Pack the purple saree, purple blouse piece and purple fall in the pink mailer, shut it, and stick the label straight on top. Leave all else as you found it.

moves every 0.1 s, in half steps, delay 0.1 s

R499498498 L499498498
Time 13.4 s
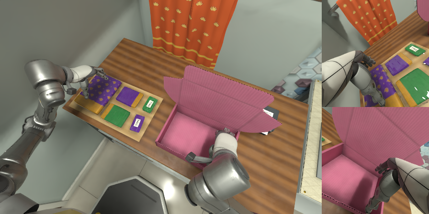C564 R545649279500600500549500587104t509490633i525612635m507613635r489613631e575653202 L423646346500600500451500413104t509510633i525388635m506387635r489387631e359662303

hold
R499494498
R499488498e500490500 Le497496493
R499484498e499484498 L499500498e496492486
R498480496e499482498 Le495492485
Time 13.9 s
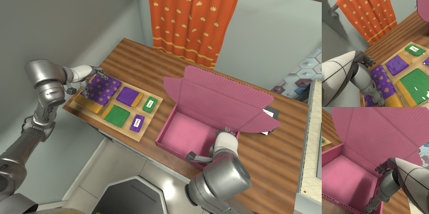C564 R545647279500600500549500587104t509490633i525612635m507613635r489613631e575652202 L423645346500600500451500413104t509510633i525388635m506387635r489387631e359662302

R498478496e500478500 Le495492483
R499472498e500474500 Le494488481
R502468499e500470500 Le493486479
R499466498e500466500 Le491484475
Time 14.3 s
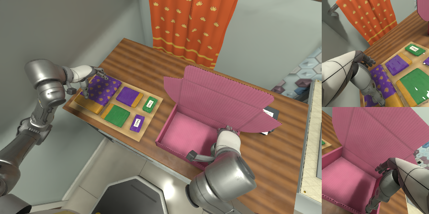C564 R545642279500600500549500587104t509490633i525612635m507613635r489613631e575647202 L423646346500600500451500413104t509510633i525388635m506387635r489387631e357660299

R499462498e500464500 Le492482473
R499460498e499462498 Le492480473
R499458498e500460500 Le492478471
R499456498e500458500 Le492476471
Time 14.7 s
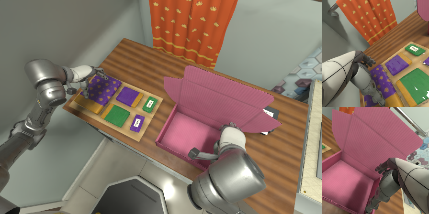C564 R545633279500600500549500587104t509490633i525612635m507613635r489613631e575639202 L423646346500600500451500413104t509510633i525388635m506387635r489387631e355656293

R499456498e500458500 Le493476470
R501456497e500458500 Le494476472
R501454497e501458502 Le495474474
R499456498e501458502 Le495474474
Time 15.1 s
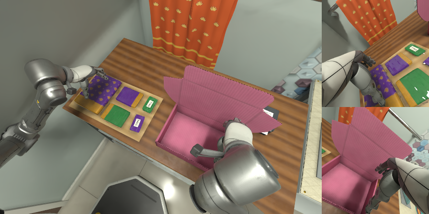C564 R545624279500600500549500587104t509490633i525612635m507613635r489613631e575629202 L423646346500600500451500413104t509510633i525388635m506387635r489387631e354650286

R499456498e501458502 Le495474474
R499458498e500460500 Le498474475
R498460496e499462498 L501498497e498472475
R498462496e498462496 Le498470475
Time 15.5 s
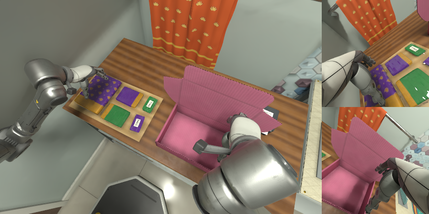C564 R545615279500600500549500587104t509490633i525612635m507613635r489613631e575620202 L423646346500600500451500413104t509510633i525388635m506387635r489387631e352644281

R499466498e499466498 Le499474478
R499470498e500470500 Le499480483
R499474498e500474500 L499498498e501482487
R499476498e500478500 L499496498e500484491
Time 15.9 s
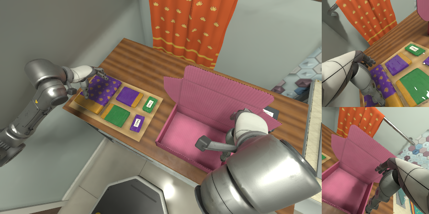C564 R545608279500600500549500587104t509490633i525612635m507613635r489613631e575612202 L423646346500600500451500413104t509510633i525388635m506387635r489387631e352639276

R501480497e500484500 Le501488493
R501484497e500488500
R499490498e500492500
hold
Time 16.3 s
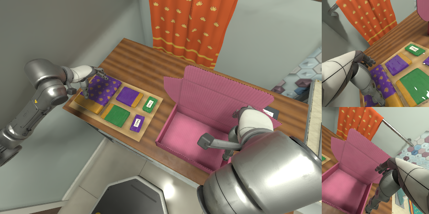C564 R545604279500600500549500587104t509490633i525612635m507613635r489613631e575609201 L423646346500600500451500413104t509510633i525388635m506387635r489387631e351636273

hold
hold
hold
R473528508507502512500e505502481 L532494477504504494500
R449558518513506525500e504510463 L563492455509506490500
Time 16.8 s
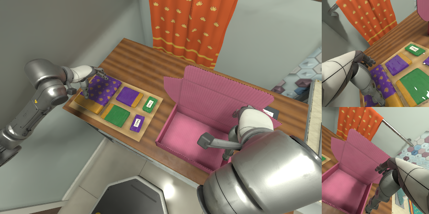C564 R544605279499600501549500587104t509490633i525612635m507613635r489613631e575608202 L424646346500600500451500413104t509510633i525388635m506387635r489387631e351635273

R442566517515508530500e484536463 L576490445510506489500
R439562516516508532500e460562469 L577490447510508487500
R435558515518510531500 L575492447510508487500
R433554512517510530500 L572494451510508487500
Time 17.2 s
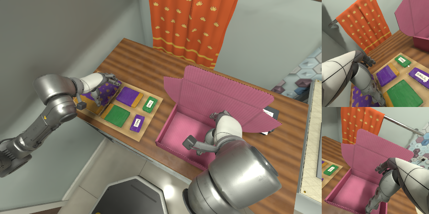C564 R530619284477597512554502584104t509490633i525612635m506613635r489613631e572615195 L441644334510599507447512416104t509510633i525388635m506387635r489387631e359641268

R434548509515510530500e420582467 L572494449508508488500
R437544506515512530500e415578465 L573492448507508486500
R438538503517514530500 L573492448509506485500
R442530502516512526500 L569494452510506487500
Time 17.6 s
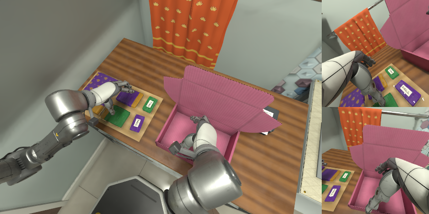C564 R515629287458587526560505580104t509490633i525612635m506613635r489613631e555632188 L458642324520597513444522420104t509510633i525388635m506387635r489387631e369646262

R463516501509508516500 L544496470
L513498490501502497500
R497500499501500502500
L497500499
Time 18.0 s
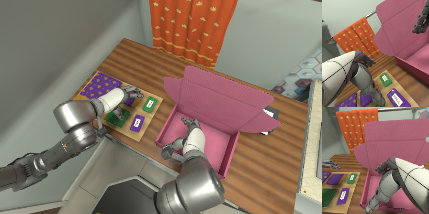C564 R509632288451581533563507577104t509490633i525612635m507613635r489613631e545640183 L466642319524596516443527423104t509510633i525388635m506387635r489387631e375649257

R499498498
hold
hold
L497498499
R497498497
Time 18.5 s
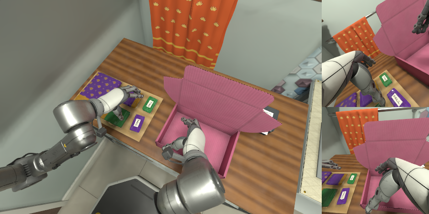C564 R509632288451581533563507577104t509490633i525612635m506613635r489613631e545640183 L466642319525596516443527423104t509510633i525388635m506387635r489387631e374649257

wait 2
R499498498
hold
B500500503
B500500514
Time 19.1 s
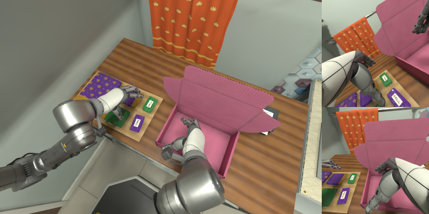C564 R509632287451581533563507577104t509490633i525612635m506613635r489613631e545640183 L465642319525596516443527423104t509510633i525388635m506387635r489387631e374649257

B500500528
B500499542
B500499553
B500499563
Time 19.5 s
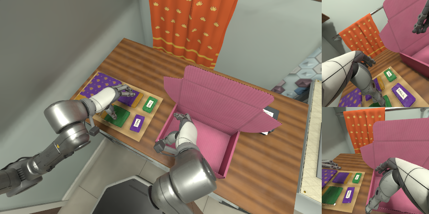C564 R501632293448581529557507582104t509490633i525612635m506613635r489613631e545640191 L455642320523596518449527418104t509510633i525388635m506387635r489387631e369649252

B500499569
B500499571
L498498496 B500499571
B499499567
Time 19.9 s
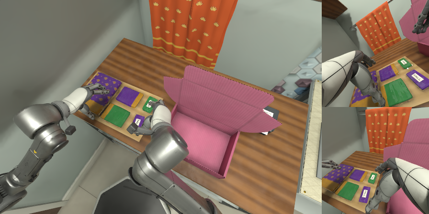C564 R479632304444581518539507592104t509490633i525612635m507613635r489613631e543640214 L429642322519596522467527410104t509510633i525388635m506387635r489387631e359649237

B499500560
B500500550
B500499537
B500499523
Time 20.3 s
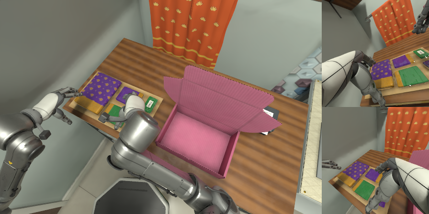C564 R458632309441581507521507597104t509490633i525612635m507613635r489613631e537640233 L405642317515596525484528405104t509510633i525388635m506387635r489387631e352649221

hold
hold
hold
hold
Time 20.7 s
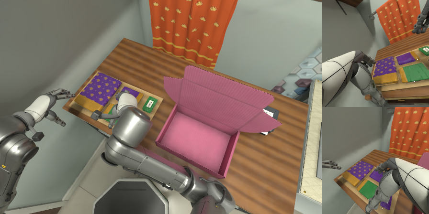C564 R453632310441581504517507598104t509490633i525612635m507613635r489613631e536640237 L400642316514596526488527405104t509510633i525388635m506387635r489387631e351649218

hold
Rt501505501i500504499m500501500
Rt504527505i501516493m500510499r500504499
Rt511565500i503531482m499525495r498513496
Rt517593479i504536474m499537487r495532484
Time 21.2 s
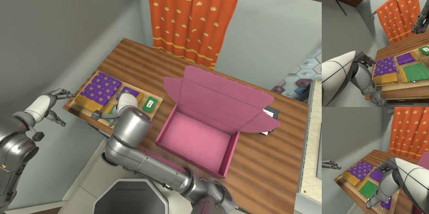C564 R453632310441581505518507598098t511506637i525622631m507619635r489616631e536640237 L400642316514596526488527405104t509510633i525388635m506387635r489387631e351649218

Rt517584465i503525479m498539478r494532482
Rt511551469i501511489m499522485r494527479
Ri500505494m499511490
Ri500504495m500506494
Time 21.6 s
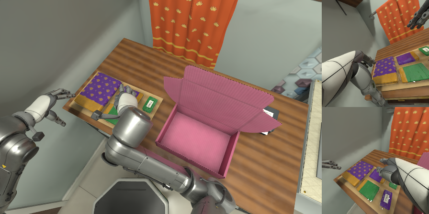C564 R453632310441581505518507598040t529599607i528650610m505661615r482653609e536640237 L400642316514596526488527405104t509510633i525388635m506387635r489387631e351649218

Rt501504496r500502498
Re518486512
Re547466527
Re561450539
